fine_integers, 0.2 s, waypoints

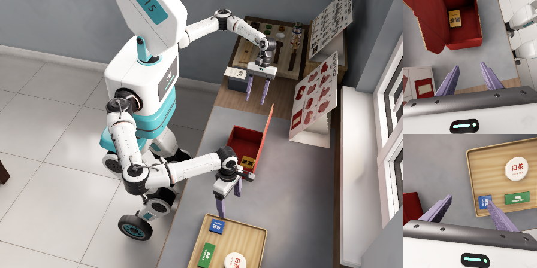R 514 -326 100, 13 -4 -99, -28 -96 0, 102. L 481 216 159, -1 -42 -91, -100 2 0, 60. Base. Camera 629 -1070 1298, -20 65 -74, 95 32 2
51428,-32636,9958,30843,-4435,2057,10209,48051,21577,15938,19594,-19952,4294,5988,0,0,0

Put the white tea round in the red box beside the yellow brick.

53993,-38470,8871,30505,-5746,2151,10209,48050,21569,15949,19596,-19957,4287,5988,0,-3,-1
